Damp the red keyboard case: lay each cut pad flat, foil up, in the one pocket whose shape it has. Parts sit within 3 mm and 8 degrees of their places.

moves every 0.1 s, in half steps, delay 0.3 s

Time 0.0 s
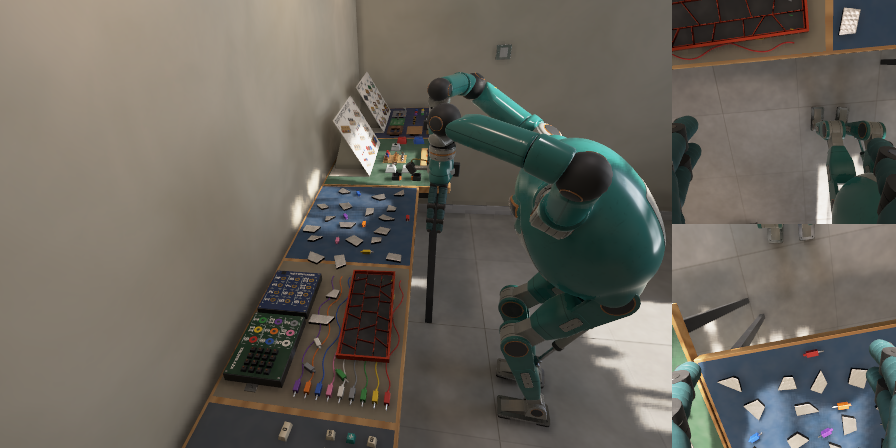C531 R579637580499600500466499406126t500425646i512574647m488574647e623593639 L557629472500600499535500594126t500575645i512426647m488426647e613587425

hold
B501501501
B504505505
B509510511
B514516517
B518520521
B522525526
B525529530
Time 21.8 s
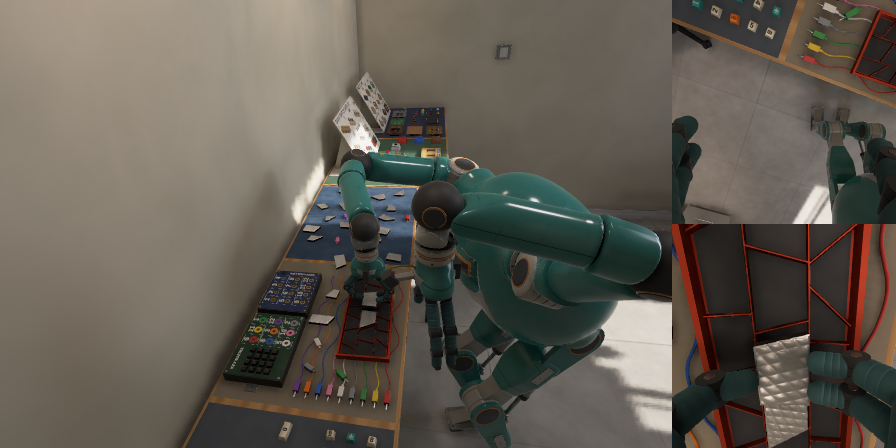C531 R511686459502600500599498483032t500474629i512524631m488524631e508619534 L533629376501600500491500600126t500575645i512426647m488426647e603587357

R500508500
R500516500
R502520501
R502518501i500498500m500498500
R500512500t500501500i500499500m500499500
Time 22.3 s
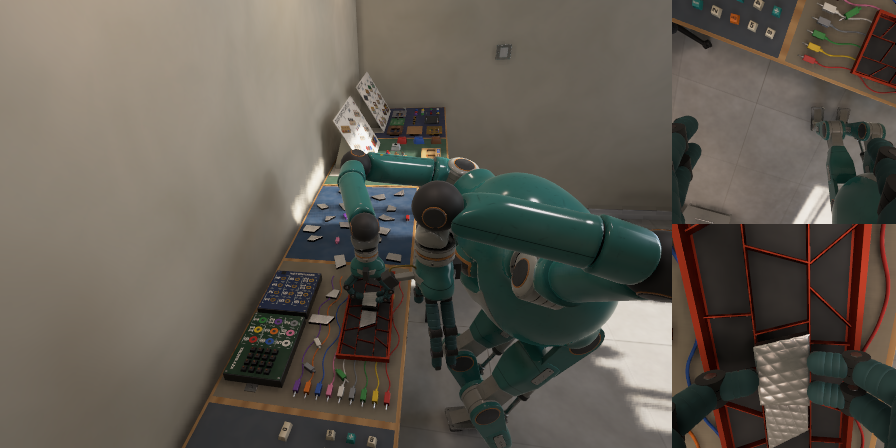C531 R511687459502600500598498483032t500474629i512524631m488524631e508620534 L533629376501600500491500600126t500575645i512426647m488426647e603587357

Rt500499500i500501500m500501500
Rt500497500i500502500m500502500
Ri500503500m500503500
hold
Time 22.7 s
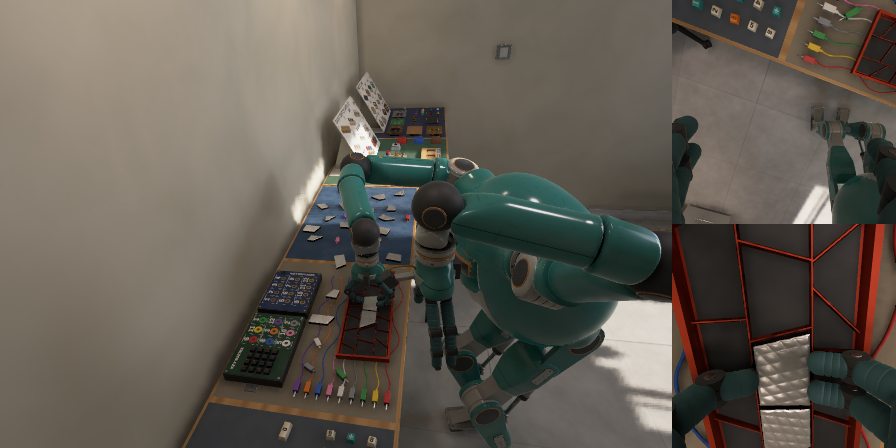C531 R511690459502600500598498483032t500474630i512524631m488524631e507621534 L533629376501600500491500600126t500575645i512426647m488426647e603587357

Ri500502500m500502500
hold
hold
hold
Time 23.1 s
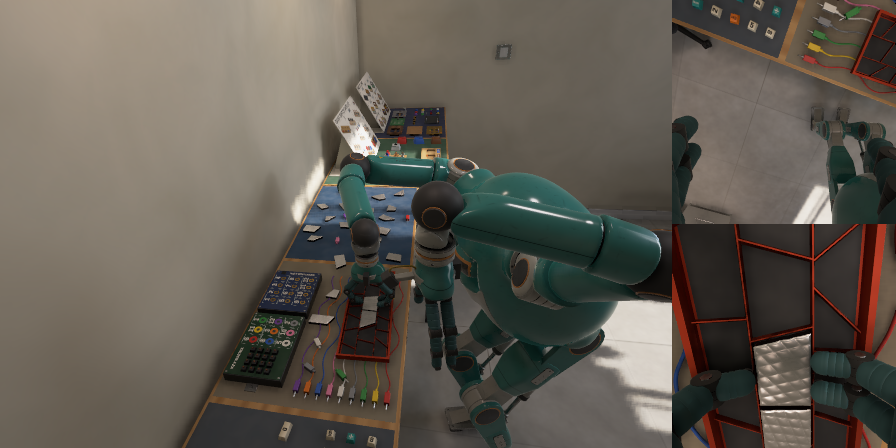C531 R511690459502600500598498483039t500471629i512527631m488527631e507622534 L533629376501600500491500600126t500575645i512426647m488426647e603587357

R497482501500506500500
R492464499500520500500
R473452493500552500500e507468499
R450452485500582500500t500502500i500499500e508466486
R431464479502596501500t500504499i500498499m500498499e507476479
R423480476502598501500t500503500i500497500m500497500e504488465
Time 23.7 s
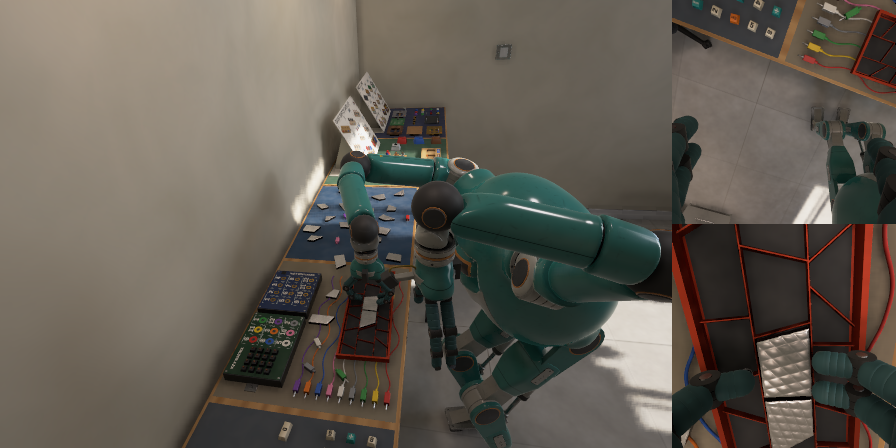C531 R509685459502600500596498472039t500471629i512527631m488527631e508618534 L533629376501600500491500600126t500575645i512426647m488426647e603587357

R418494473500598500500i500498499m500498499e501502461
R416506473500598500500t500502499i500498499m500498499e502508455
R420520474502598501500t500501500i500499500m500499500e503516451
R425528477501592503500i500499500m500499500e502522449
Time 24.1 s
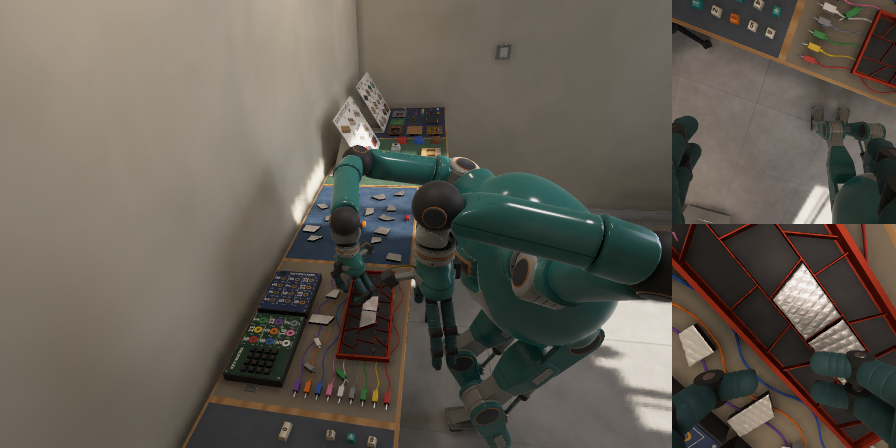C531 R495678454501600499555498416034t500474629i512525631m488525631e509615527 L533629376501600500491501600126t500575645i512426647m488426647e603587357

R450534485499568502500t500501500i500497500m500497500e501522468
R475532492499540502500t500499500i500500501m500500501
R492522499499516502500i500501500
R498508499499504502500
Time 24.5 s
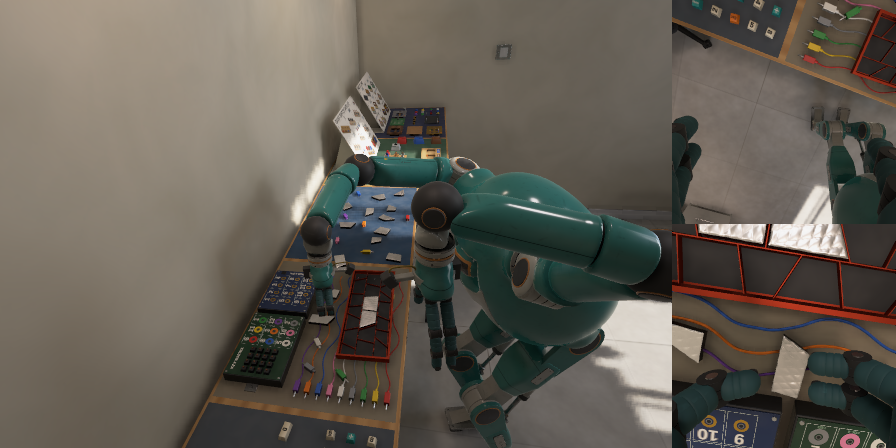C531 R478683449501600498489498401032t500475629i512524630m488524630e510619517 L533629376501600500491500600126t500575645i512426647m488426647e603587357

Ri500501500m500501500
hold
R500502500
R498512499
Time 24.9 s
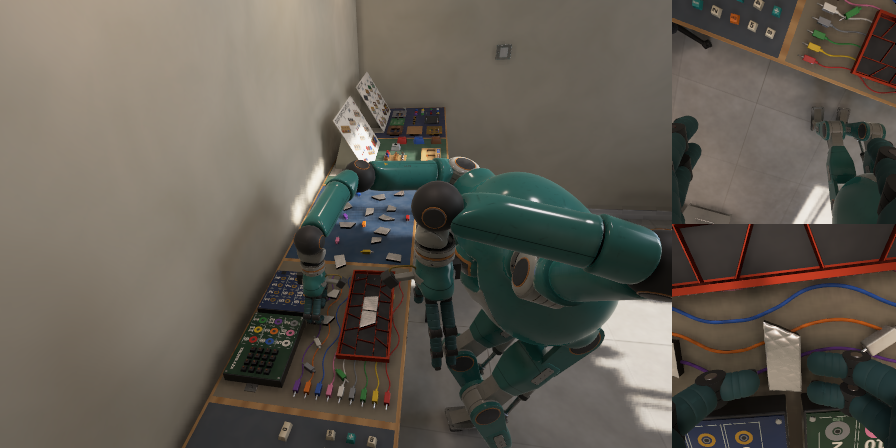C531 R476686449500600498477498403032t500474629i512524630m488524631e509620517 L533629376501600500491500600126t500575645i512426647m488426647e603587357

R498524499
R498528499500502500500
R500524500
R500514500
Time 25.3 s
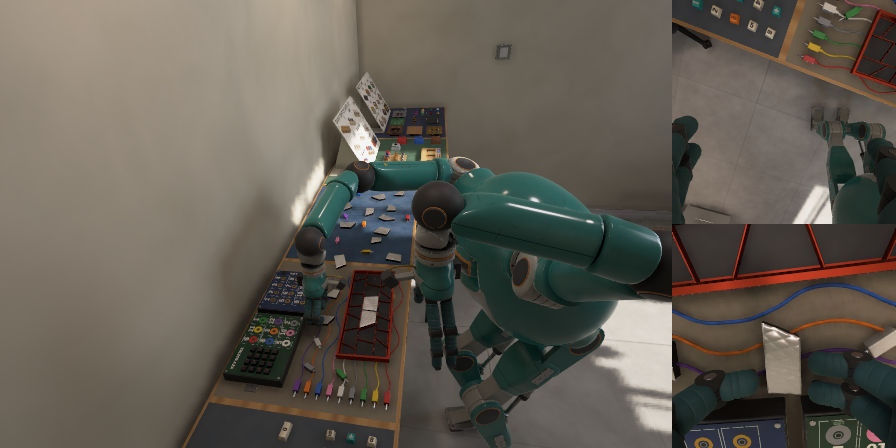C531 R476689448500600498477498403033t500474629i512524631m488524631e509622516 L533629376501600500491500600126t500575645i512426647m488426647e603587357

hold
hold
Rt500505501i500496500m500496500
Rt500511500i500490500m500495500
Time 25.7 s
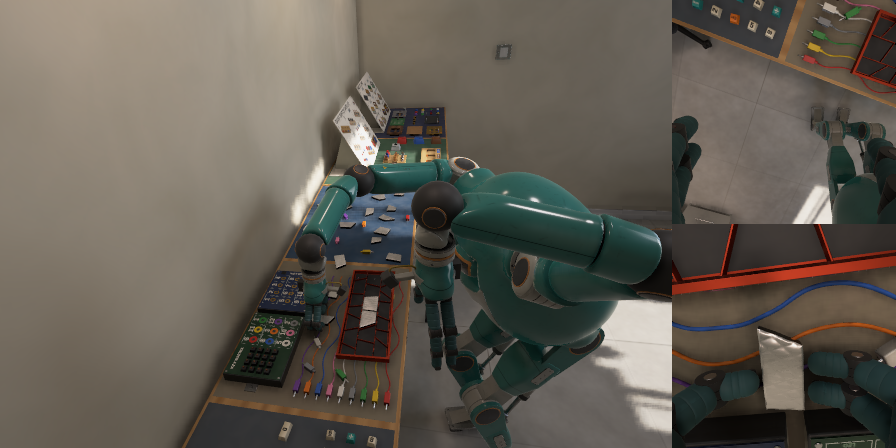C531 R476692448500600498477498403033t500474629i512524631m488524631e509624516 L533629376501600500491500600126t500575645i512426647m488426647e603587357

Rt500505500i500495500m500495500
Rt500498500i500500499m500499500
Rt500499498i500499498m500498498
Rt500502498i500498498m500498498
hold
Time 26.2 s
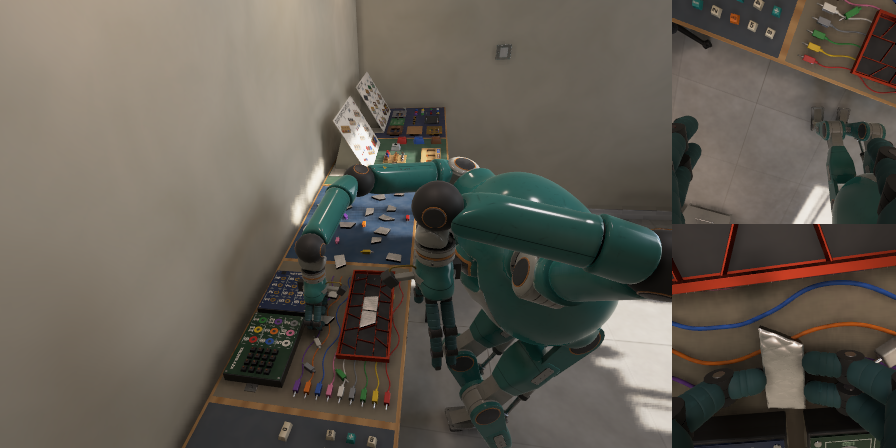C531 R476692448500600498477498403026t500478630i512521631m488521631e509624516 L533629376501600500491500600126t500575645i512426647m488426647e603587357

Rt500503499i500497500m500498500
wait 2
R502484501502506501500t500503499i500497499
R508464501502518501500
R533450503500548500500m500497499e506456518
R562448507500576500500t500503499i500497499e508440527
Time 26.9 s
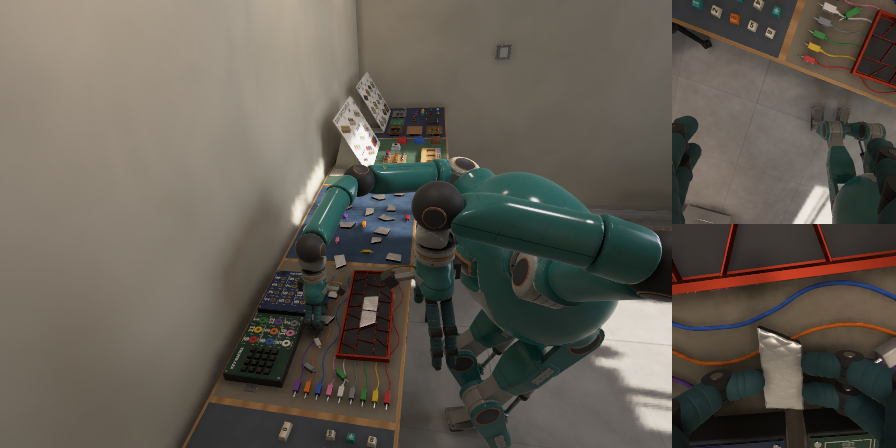C531 R476691449499600498475498403023t500479629i512519630m488519630e509623516 L533629376501600500491500600126t500575645i512426647m488426647e603587357

R585458510500588500500e510440533
R597474511500590500500e513442530
R604492512501592498500i500497499e515448520
R605498510501592498500e518450508
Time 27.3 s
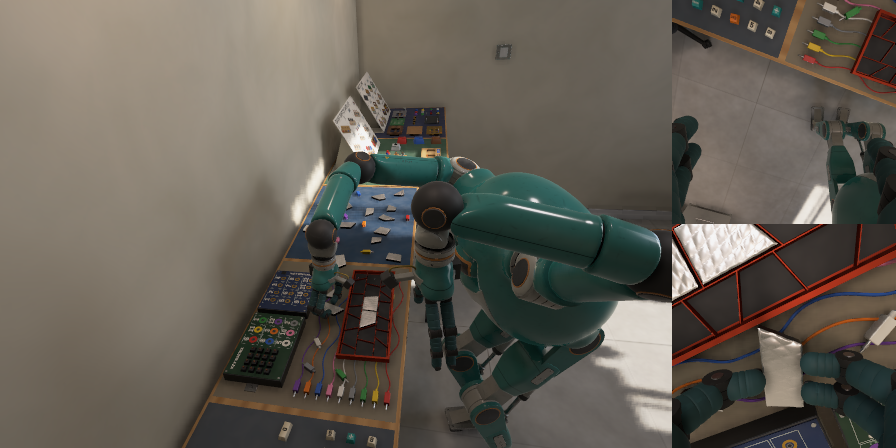C531 R488681450498600498433497426023t500479629i512519630m488519630e511612522 L533629376501600500491500600126t500575645i512426647m488426647e603587357

R602512511503592499500e520456500
R594522510503588499500e519462491
R565528506500564500500
R532526503500538500500
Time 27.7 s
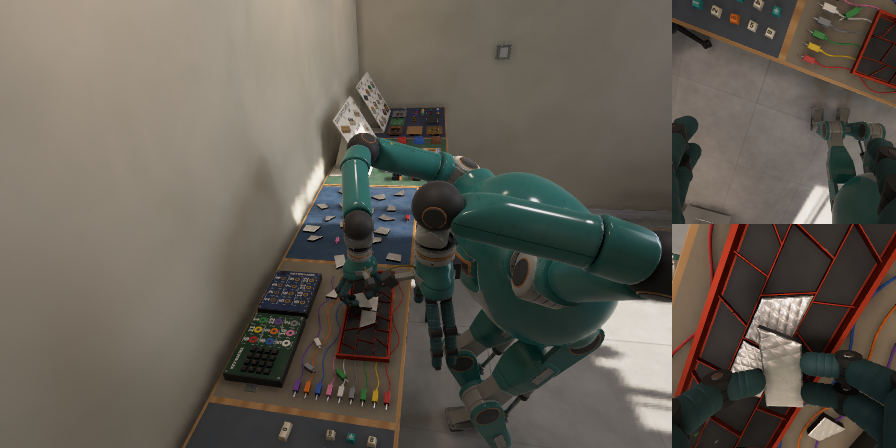C531 R510681452498600500401498483023t500479629i512519630m488519630e515601524 L533629376501600500491500600126t500575645i512426647m488426647e603587357

R510518502501518498500
hold
hold
hold
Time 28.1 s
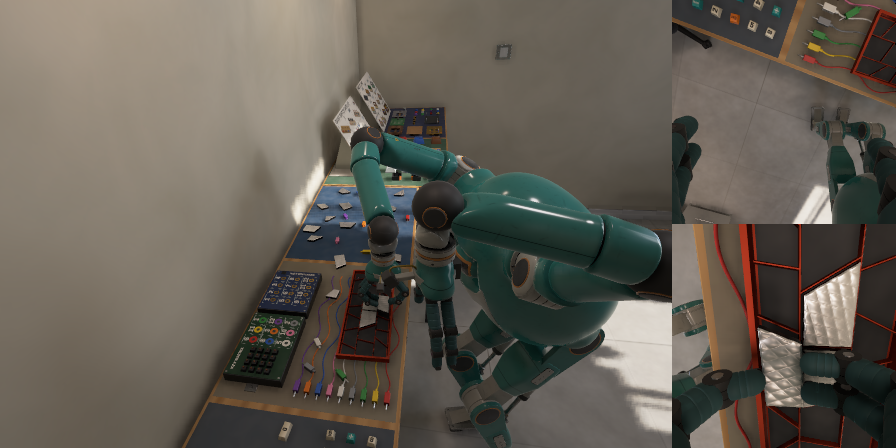C531 R519686453498600501401498517023t500479629i512519630m488519630e516598522 L533629376501600500491500600126t500575645i512426647m488426647e603587357

R500506500
R502512501
R502514501
R500514500
R500510500t500501500i500499500m500499500
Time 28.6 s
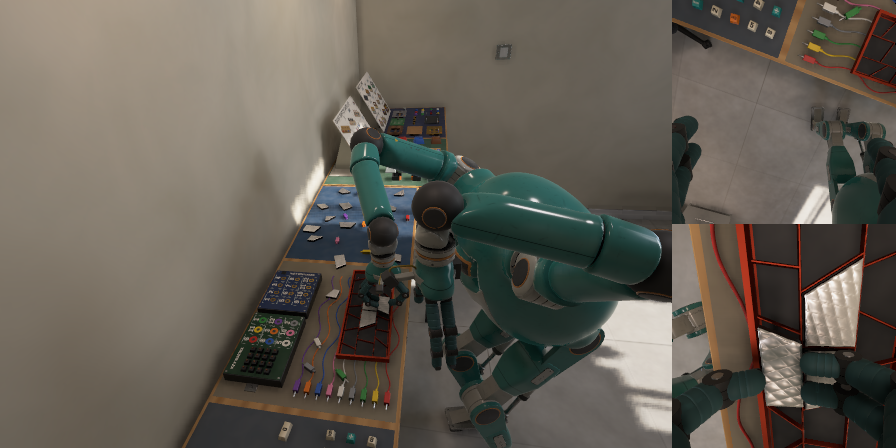C531 R519687453498600501401498517023t500479629i512519630m488519630e516599521 L533629376501600500491500600126t500575645i512426647m488426647e603587357

Rt500499500i500501500m500501500
Rt500498500i500502500m500502500
Rt500497500i500503500m500503500
Ri500503500m500503500
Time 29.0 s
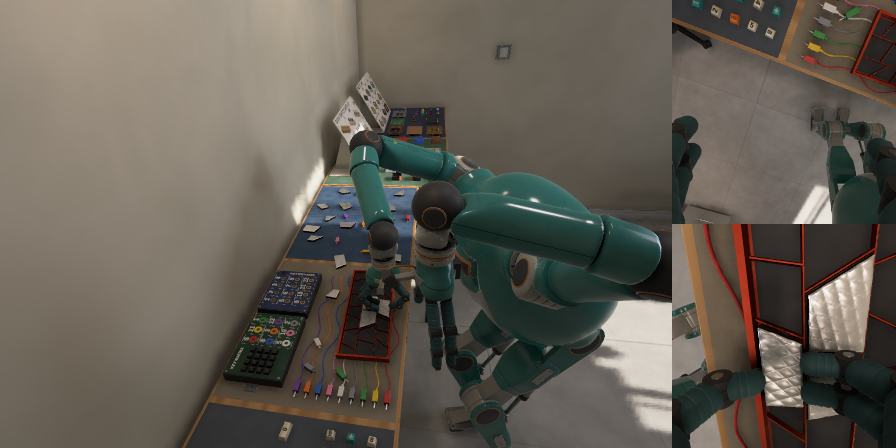C531 R519689453498600501401498517023t500479630i512519630m488519630e515600521 L533629376501600500491500600126t500575645i512426647m488426647e603587357

Ri500503500
hold
Rm500501500
hold
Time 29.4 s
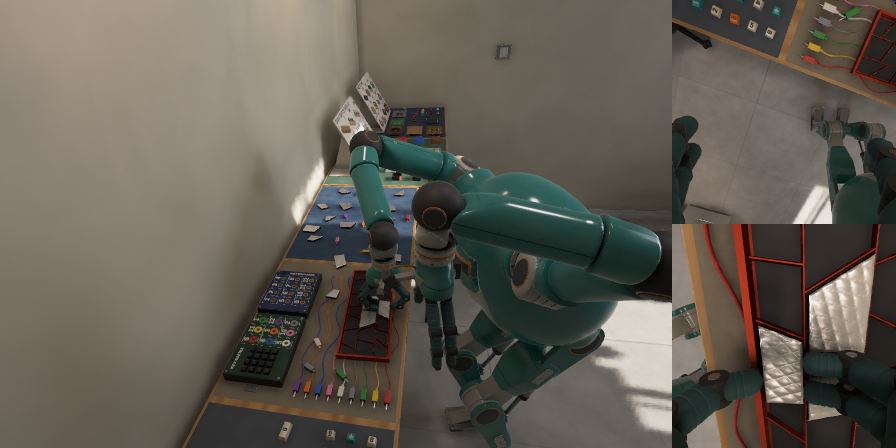C531 R519689453498600501401498517029t500476630i512522630m488522630e515600521 L533629376501600500491500600126t500575645i512426647m488426647e603587357

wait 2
R498484504500496500500t500494500i500506500m500506500
R492466514500488500500
R475458548500470500500
R459460585500456500500t500498500e501486600
R447470608500454500500e504494617
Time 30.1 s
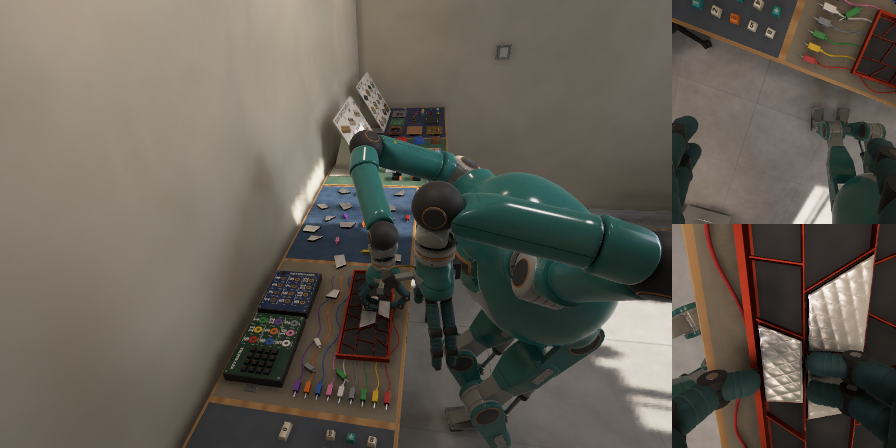C531 R519687454498600501401498514035t500473630i512526631m488525631e516599523 L533629376501600500491500600126t500575645i512426647m488426647e603587357

R445480613500456500500e508508619
R443490613500460500500e514516615
R443492613500462500500e522518607
R445496613501462498500e527520601
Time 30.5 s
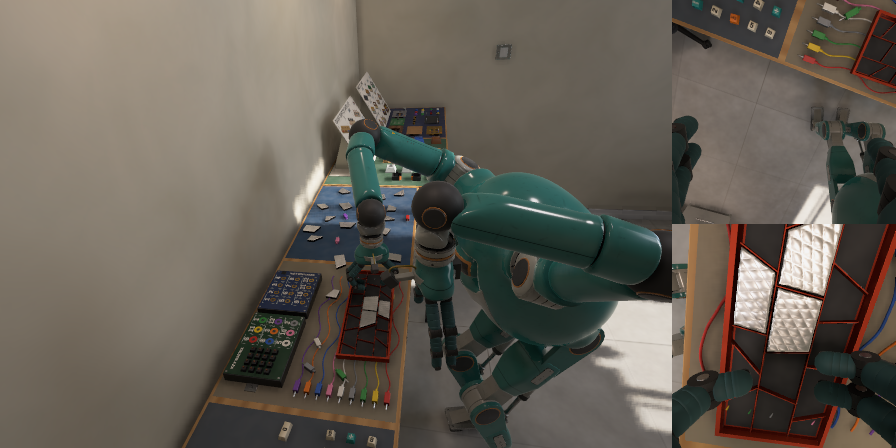C531 R510679472498600500401498485042t500469629i512529631m488529631e516598547 L533629376500600500491500600126t500575645i512426647m488426647e603587357

R445496613502464501500e531520590
R443500613502464501500e534522582
R443500613500464500500e536524574
R443502613500466500500e535524565
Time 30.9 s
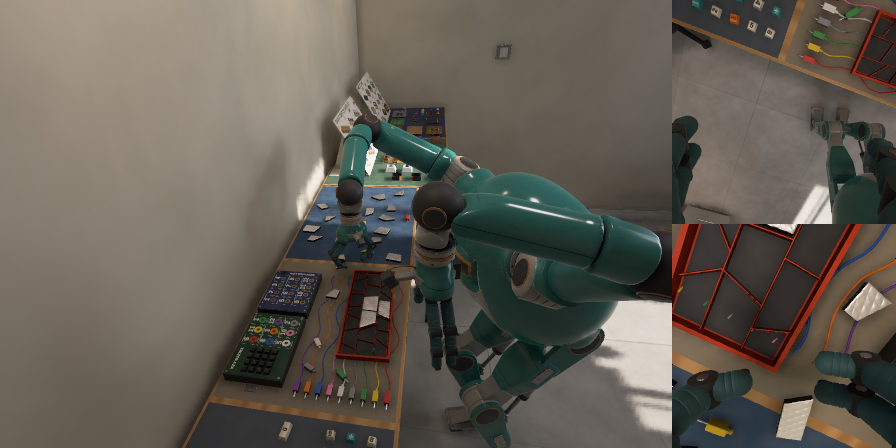C531 R498678497498600499410498457042t500469630i512529631m488529631e522603569 L533629376500600500491500600126t500575645i512426647m488426647e603587357

R445504613502466501500e533522555
R445506613502464501500e529522545
R443506613500464500500e525520537
R445510613501464498500e520518528
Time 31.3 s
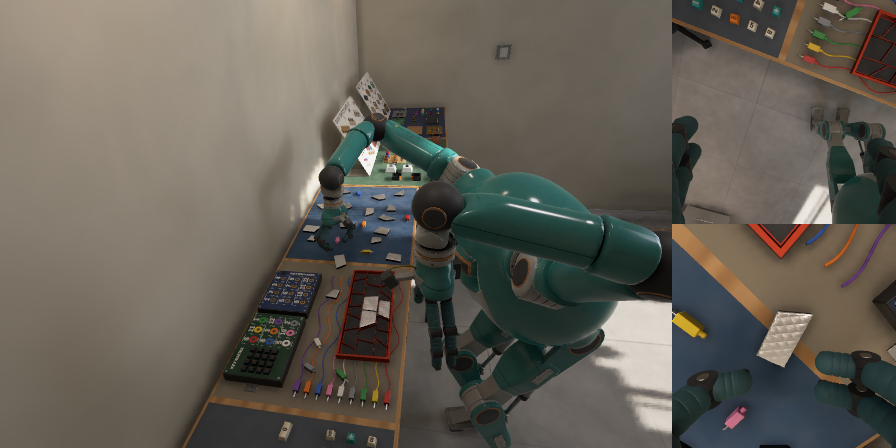C531 R485678521498600498423497436042t500469630i512529631m488529631e530608584 L533629376501600500491500600126t500575645i512426647m488426647e603587357

R445512613500462500500
R444518611500460500500
R447524603502458501500
R464528574502468501500
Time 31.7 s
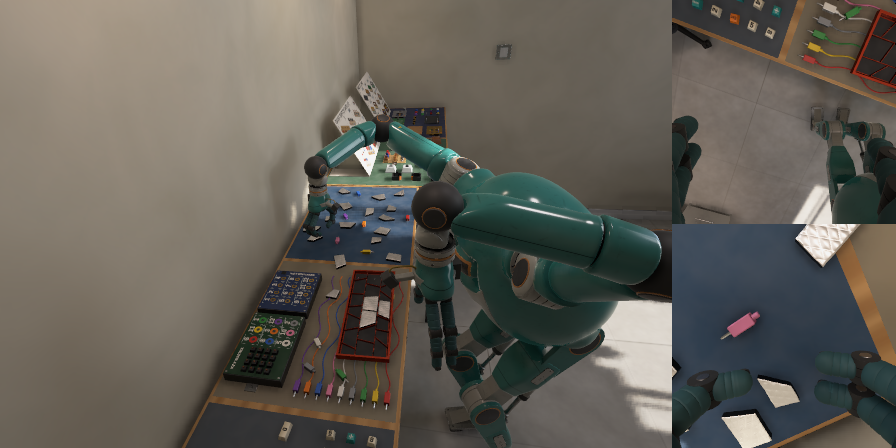C531 R473680546499600498443498418042t500469630i512529631m488529631e534612591 L533629376501600500491500600126t500575645i512426647m488426647e603587357

R481526540502480501500
R492516514501490503500
hold
hold
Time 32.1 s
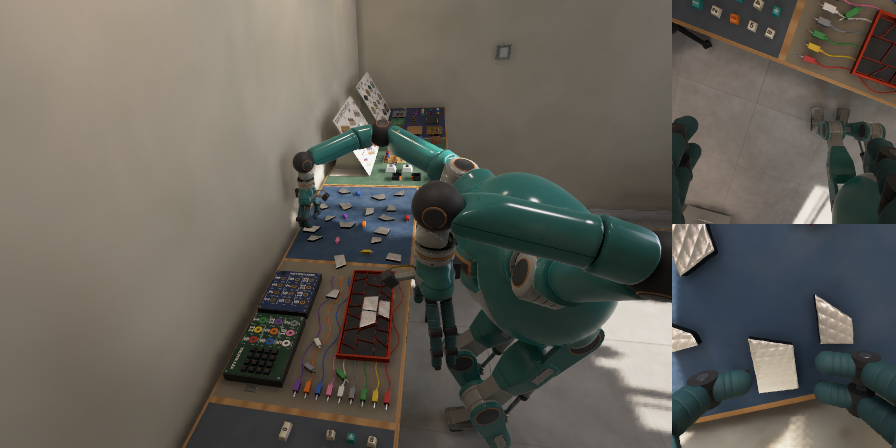C531 R464685565500600498465498406042t500469630i512529631m488529631e533617592 L533629376501600500491500600126t500575645i512426647m488426647e603587357

R501498498500500500500
R500502500
R498512499500498500500
R496524498
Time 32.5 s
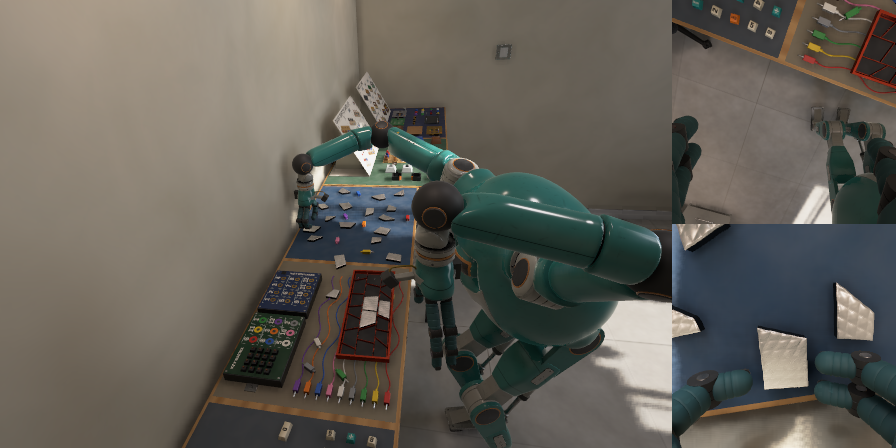C531 R463686566499600498468498405042t500469630i512529631m488529631e534617592 L533629376501600500491500600126t500575645i512426647m488426647e603587357

R496526498500498500500e492504494
R498524499e497500497
R500514500
hold
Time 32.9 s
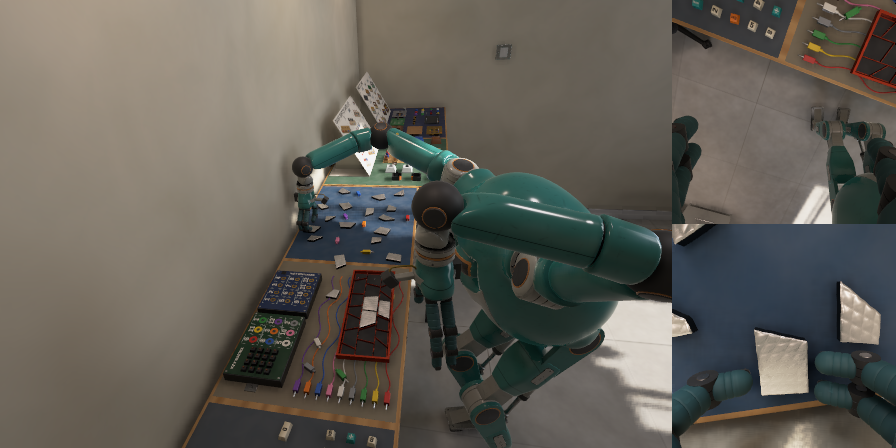C531 R463690566499600498469498405042t500469630i512529631m488529631e532618591 L533629376501600500491500600126t500575645i512426647m488426647e603587357

hold
Rt500506500i500496500m500496500
Rt500507500i500490500m500495500
Ri500495500m500495500
Rt500499500i500500499m500498500
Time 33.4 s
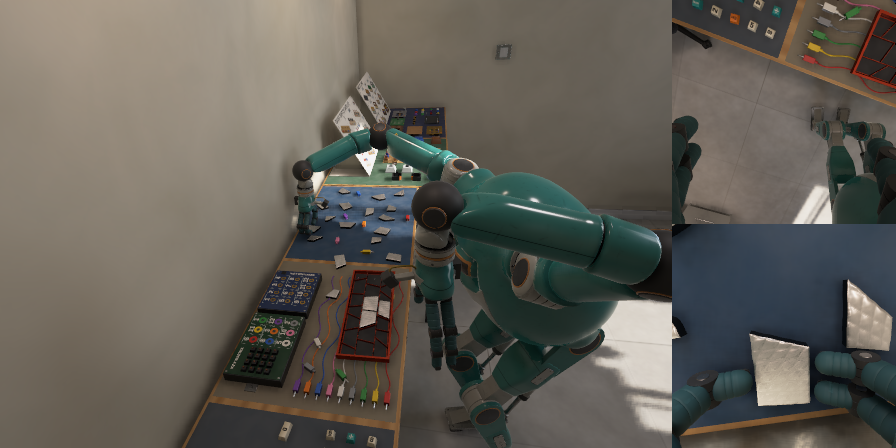C531 R463692566499600498469498405042t500470630i512529631m488529631e532618591 L533629376501600500491500600126t500575645i512426647m488426647e603587357

Rt500500499i500499499
Rt500502498i500498499m500498499
hold
Rt500503499i500497499m500497499
hold
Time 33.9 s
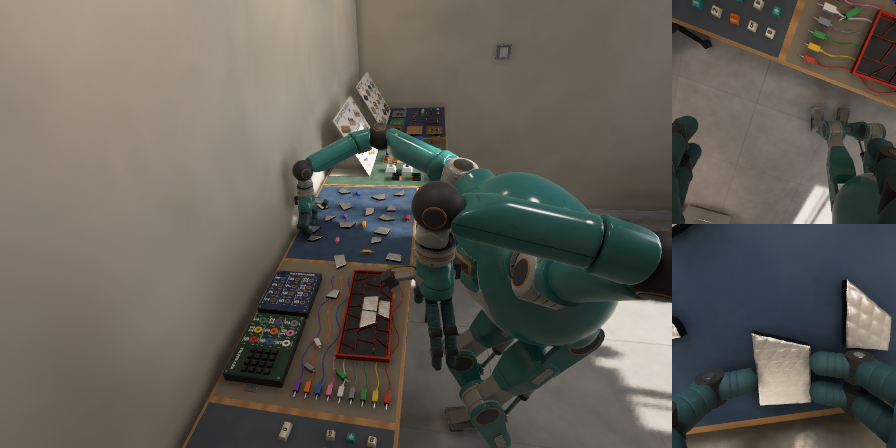C531 R463692566499600498469498405033t500474629i512524630m488525631e532618591 L533629376501600500491500600126t500575645i512426647m488426647e603587357

hold
hold
Rm500497499
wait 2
R503484499500504500500
R508468491500514500500
R526456459500534500500
R547454426500552500500
R560462406500556500500
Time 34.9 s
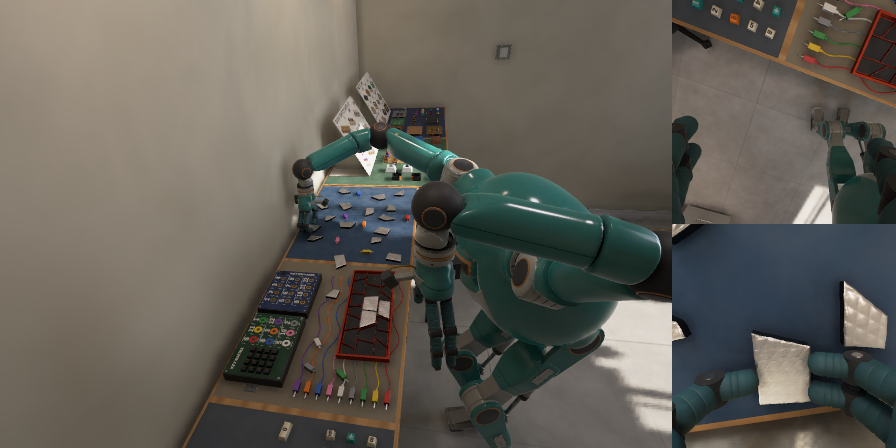C531 R464689565499600498465498407033t500474629i512524630m488524630e533617592 L533629376501600500491500600126t500575645i512426647m488426647e603587357

R565476399501554498500e505474493
R566486398501550498500e496474485
R568490397500548500500e489478480
R568494397500548500500e482482475
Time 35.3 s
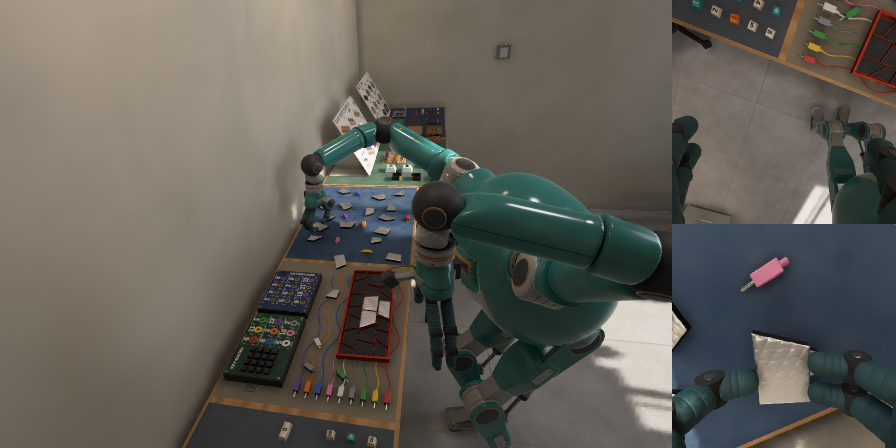C531 R475681547498600499432498427033t500474629i512524630m488524630e536612592 L533629376501600500491500600126t500575645i512426647m488426647e603587357

R568496397498546499500e476480466
R566498396498546499500e470478454
R568502397500546500500e465476444
R568506397500548500500e461478433
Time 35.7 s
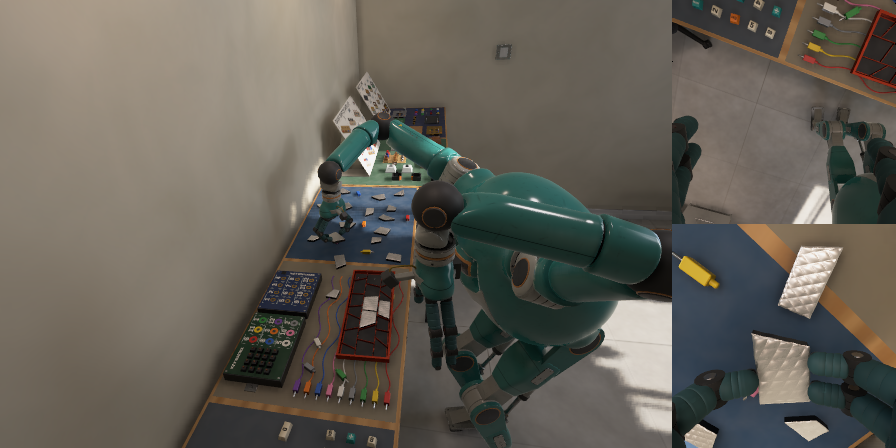C531 R490680524498600499411498454033t500474629i512524630m488524630e532607586 L533629376501600500491501600126t500575645i512426647m488426647e603587357

R566508396498548499500e461478424
R566514398498550499500e461478414
R562520405498550499500e465482409
R546524433498540499500
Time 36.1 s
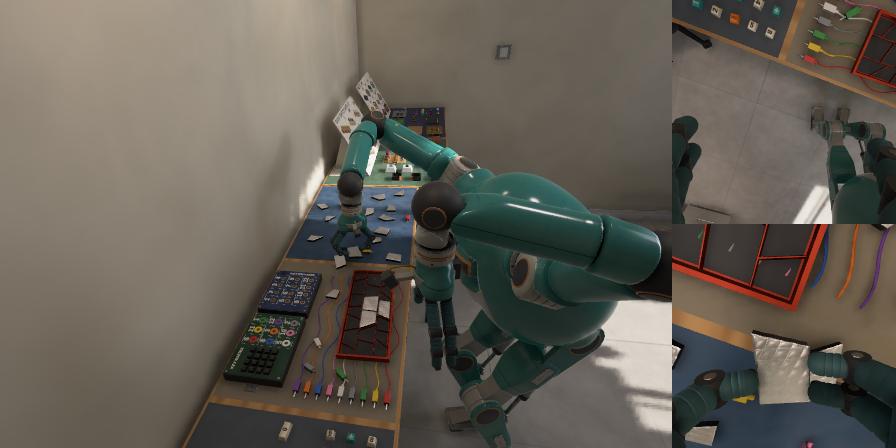C531 R505681502498600500401498486033t500474629i512524630m488524630e524602572 L533629376501600500491501600126t500575645i512426647m488426647e603587357

R524524465500526500500
R510514487500512500500
R502504496498504499500
R500500500
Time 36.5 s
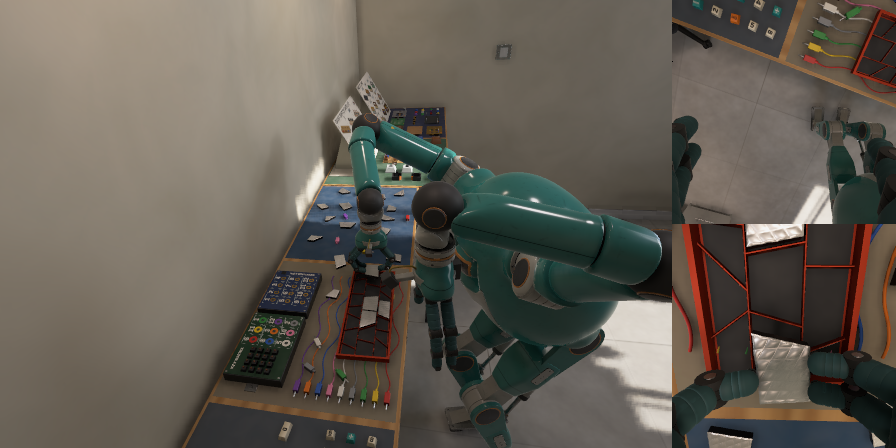C531 R515685487498600501401498515033t500474629i512524630m488524630e518600556 L533629376501600500491500600126t500575645i512426647m488426647e603587357

hold
hold
R500508500
R500516500
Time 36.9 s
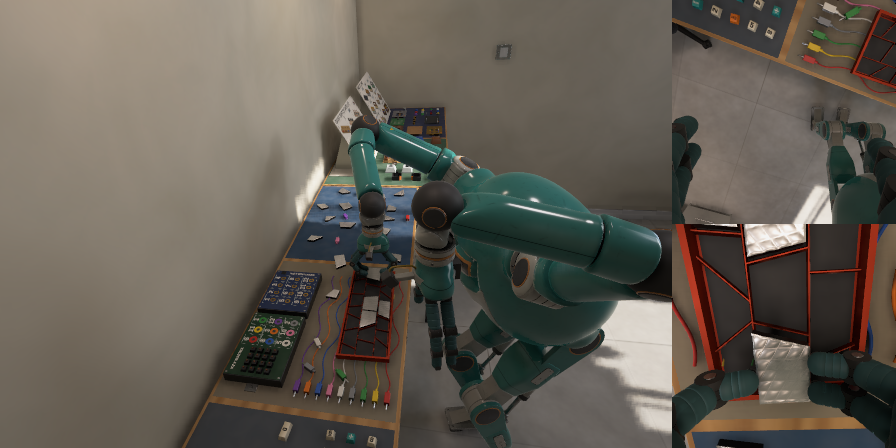C531 R515686487498600500401498517033t500474629i512524630m488524630e518600556 L533629376501600500491500600126t500575645i512426647m488426647e603587357

R499520502
R499518502
Rt500501500i500499500m500499500
R501504498t500499500i500501500m500501500
Rt500498500i500502500m500503500
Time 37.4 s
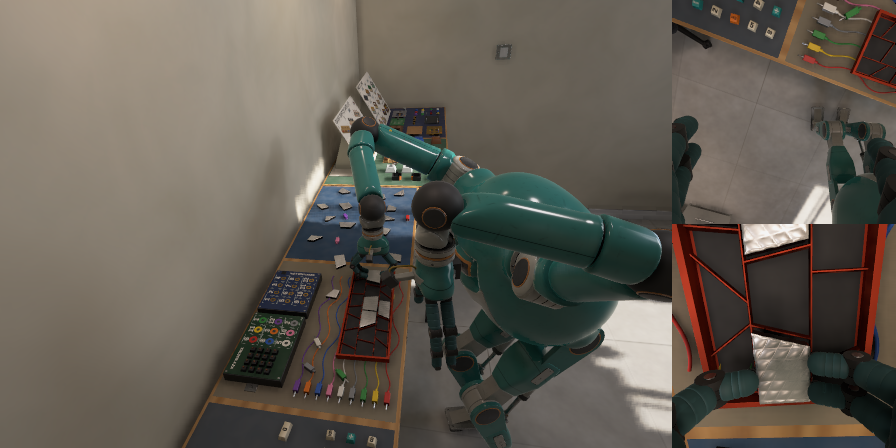C531 R515689487498600500401498517033t500474629i512524630m488524630e517602555 L533629376501600500491500600126t500575645i512426647m488426647e603587357

R500500500t500497500i500503500
Ri500503500m500503500
hold
hold
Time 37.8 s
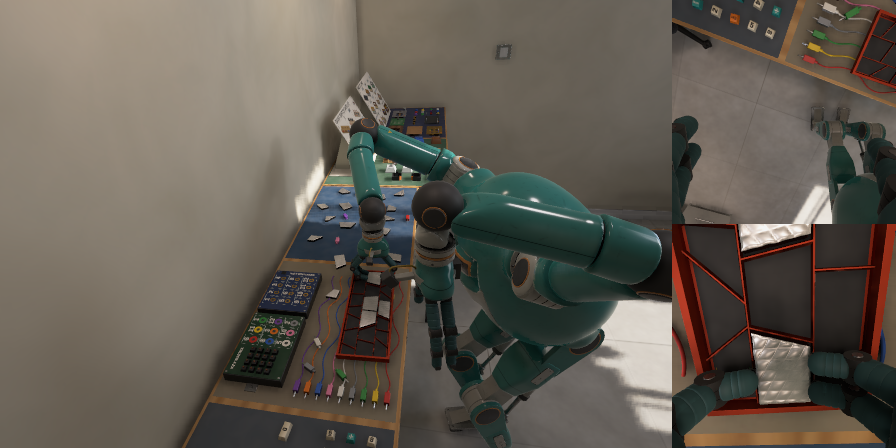C531 R515690487498600500401498517035t500473629i512525630m488525630e516602555 L533629376501600500491500600126t500575645i512426647m488426647e603587357

Rm500501500
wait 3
R497482503500506500500
R492466509500518500500
R472456536500542500500
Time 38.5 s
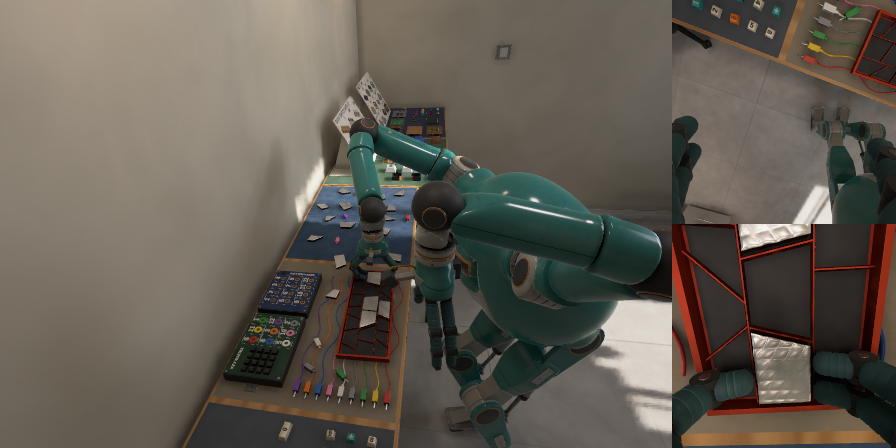C531 R515690487498600500401498517040t500471629i512527630m488528630e516602555 L533629376501600500491500600126t500575645i512426647m488426647e603587357

R451456564502566501500t500504500i500497500m500496500e535480561
R436464584502574501500t500503500i500499500m500499500e538488569
R430478592500572500500t500503500i500497500m500497500e536500568
R426490597501568498500i500499500m500499500
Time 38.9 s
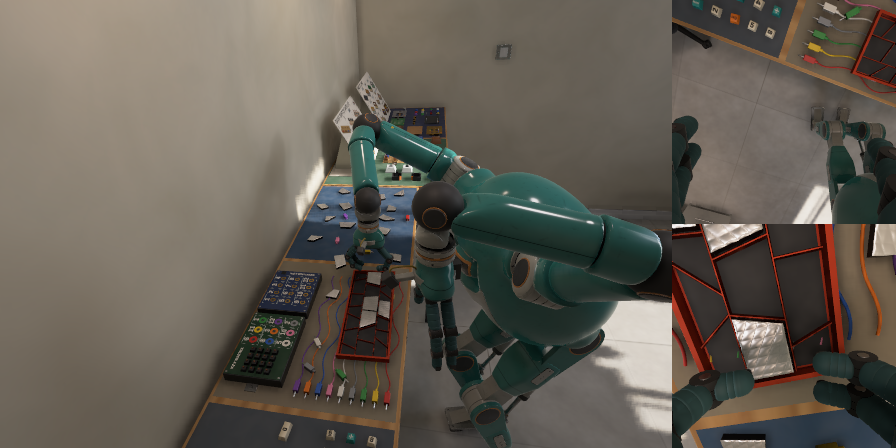C531 R509682494498600501411498545039t500471629i512527630m488527630e521599563 L533629376501600500491500600126t500575645i512426647m488426647e603587357

R425496598503564499500t500502499i500498500m500498500
R425500598502562501500t500499500i500500501m500499500
R423502598502562501500t500502499i500498500m500498500
R423506598502564501500t500500501i500499500m500499500e512512523
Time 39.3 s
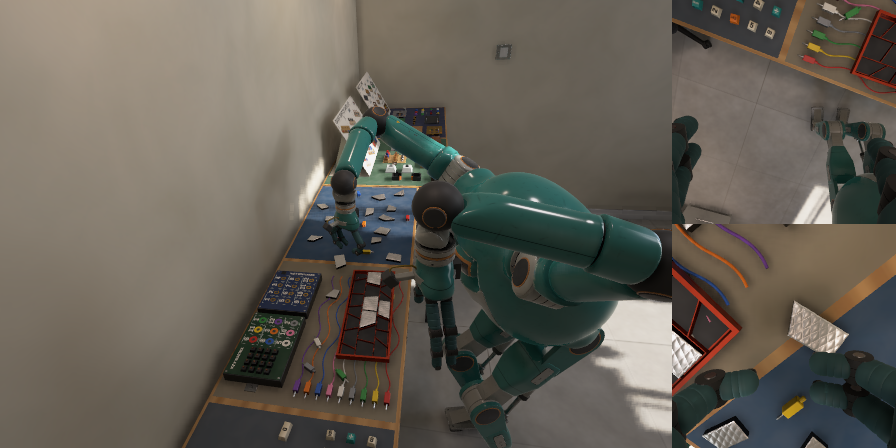C531 R494678515500600501444499583033t500474629i512525630m488525630e528600577 L533629376500600500491500600126t500575645i512426647m488426647e603587357

R426512597502564501500i500499500m500500501e507510514
R428518593504566502500i500501500m500501500
R434526587504566502500
R454530561502550501500
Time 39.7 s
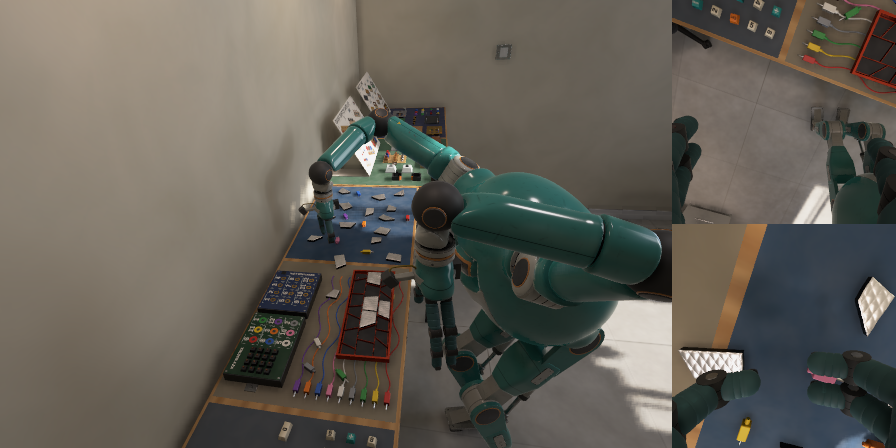C531 R477679536500600501489499599032t500475630i512524630m488524630e531604583 L533629376501600500491500600126t500575645i512426647m488426647e603587357

R476530531502530501500
R492518509501512503500
hold
R501500498500500500500
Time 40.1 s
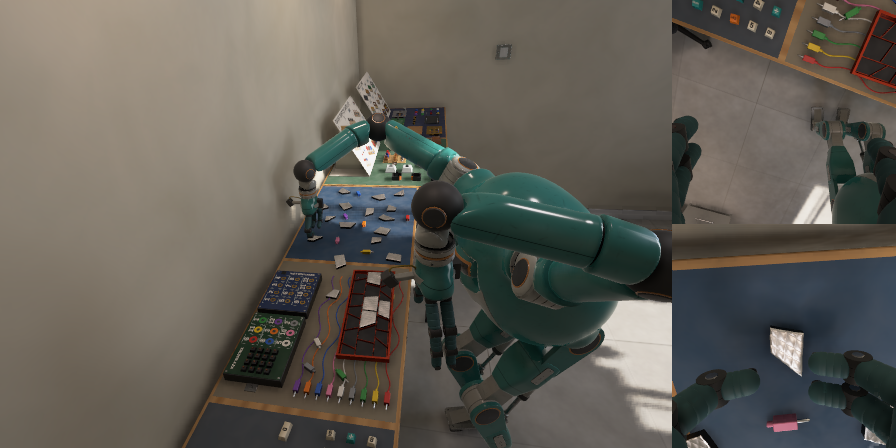C531 R467685549501600502526498597033t500475630i512525630m488525630e529608583 L533629376501600500491500600126t500575645i512426647m488426647e603587357

hold
hold
R500500500
hold
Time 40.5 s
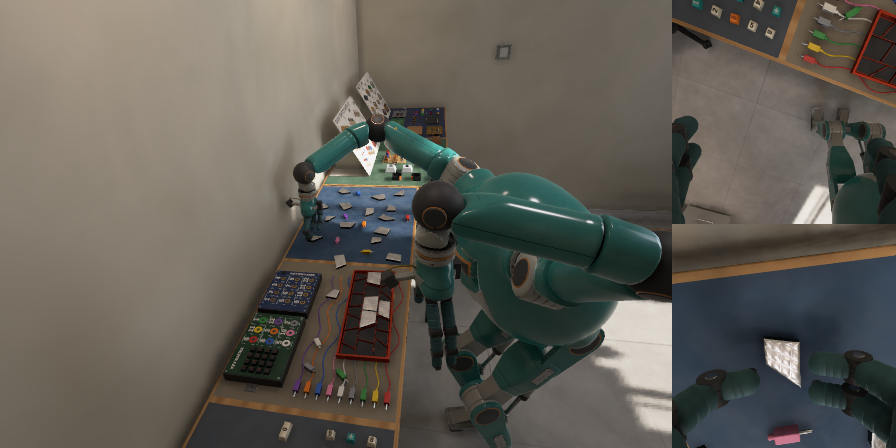C531 R467686549501600502528498596033t500475630i512525630m488525630e529608583 L533629376501600500491500600126t500575645i512426647m488426647e603587357

R500506500
R499518502
R497526501
R497526501
R500520500
hold
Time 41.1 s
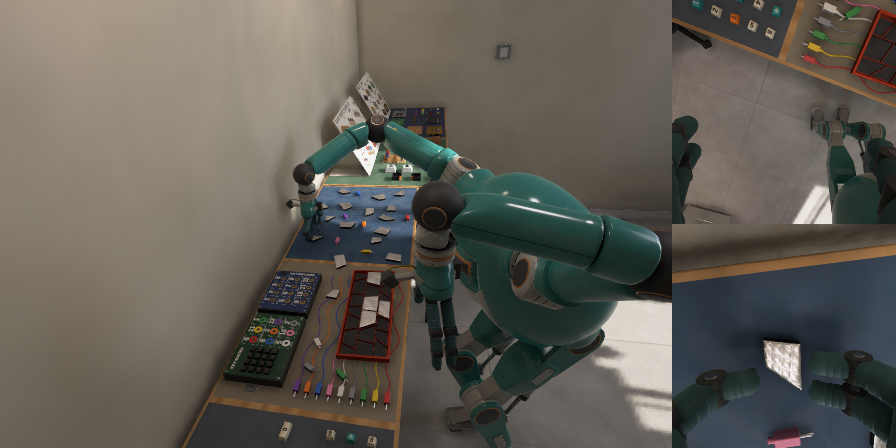C531 R467689550501600502527498596033t500475630i512525630m488525630e528610583 L533629376501600500491500600126t500575645i512426647m488426647e603587357

hold
Rt500505499i500496500m500496500
Ri500489500m500489500
Ri500490500m500490500
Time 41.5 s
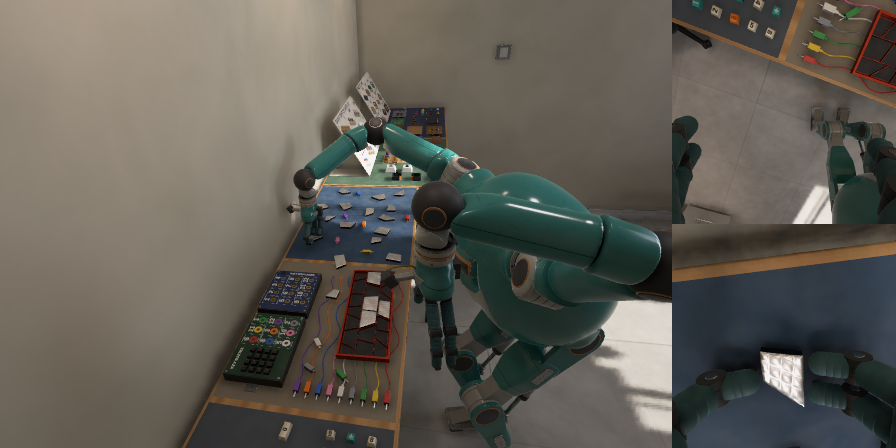C531 R466692550501600502527498596033t500475630i512525630m488525630e528611583 L533629376501600500491500600126t500575645i512426647m488426647e603587357

Rt500503500i500495500m500495500
Rt500500499i500501499m500501499
R500504500500498500500t500503498i500501499m500501499
Rt500502498
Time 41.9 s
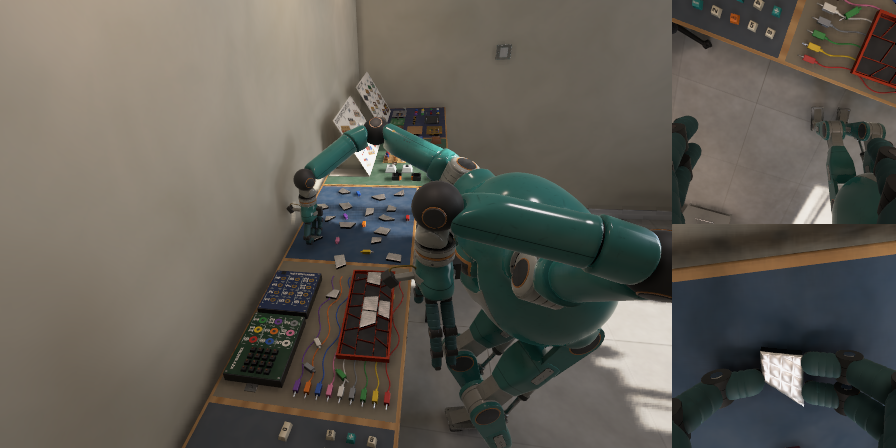C531 R466692550501600502527498596023t500477630i512518631m488518631e528610583 L533629376501600500491500600126t500575645i512426647m488426647e603587357

R500502500500500500500t500504499i500498499m500497499
hold
hold
R501488498500488500500t500503499
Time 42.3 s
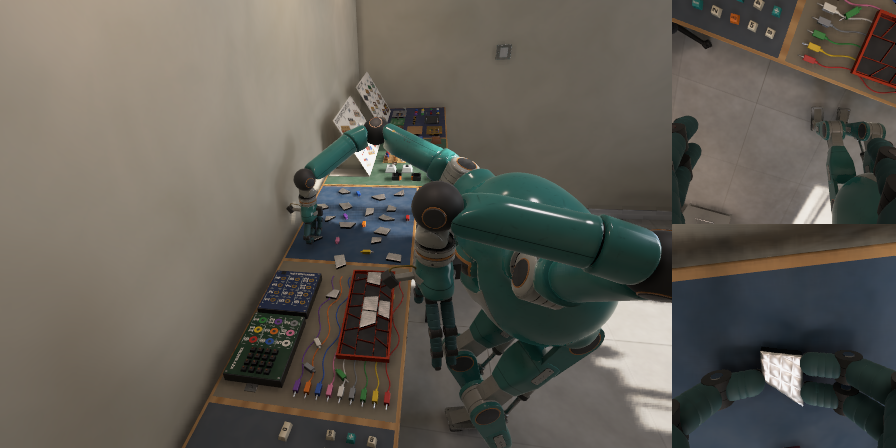C531 R466692549501600502527498596023t500478629i512519630m488519630e528611583 L533629376501600500491500600126t500575645i512426647m488426647e603587357

R502474494500472500500e504488500
R509466478498444499500e507482499
R517466460498416499500e503486497
R522472444500402500500e499490493
R526478435500400500500e496492489
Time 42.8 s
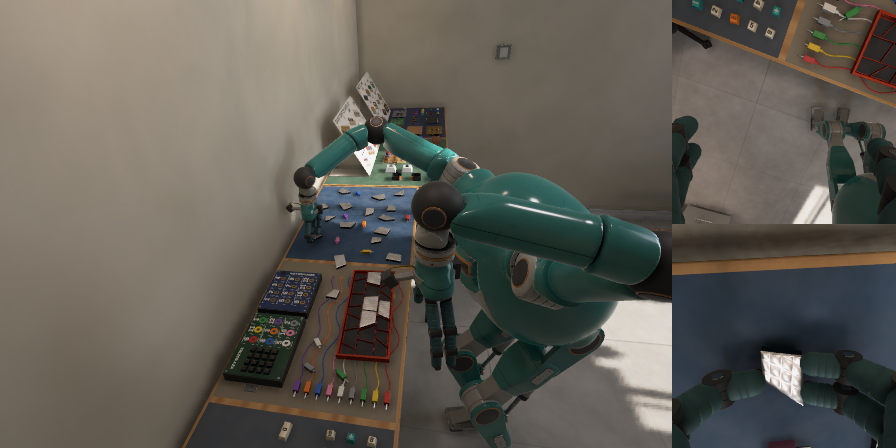C531 R467688548500600502512498599023t500479629i512519630m488519630e529608583 L533629376501600500491500600126t500575645i512426647m488426647e603587357

R530484426498402499500e492490483
R531486422498404499500
R533488418498404499500
R534492415498404499500
